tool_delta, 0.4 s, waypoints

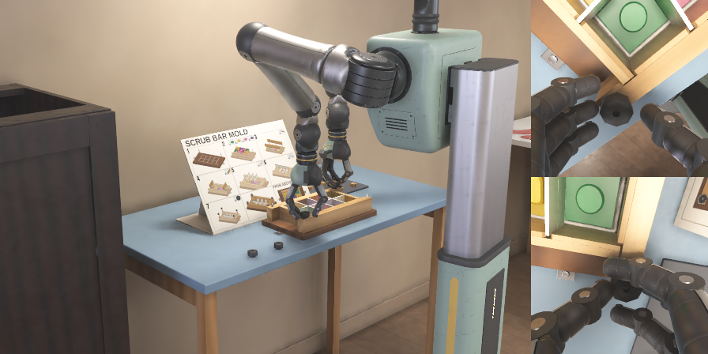R 228 718 2362, 0 100 2, -84 -1 54, 21, tips 0 -14 144, 23 -3 140, 0 25 148, -23 -2 140. L 113 719 2074, 0 100 -1, 100 0 -7, 34, tips 0 27 145, 23 -24 146, 0 -25 146, -23 -25 146. Base. Camera 1638, 0 28 96, 100 1 0

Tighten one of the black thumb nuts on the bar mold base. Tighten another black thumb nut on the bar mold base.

R501504499499500501484t500524487i500500500m500470488r500500499 L502500500500499446499t500501500i500500500m500499500r500501499 B501500500
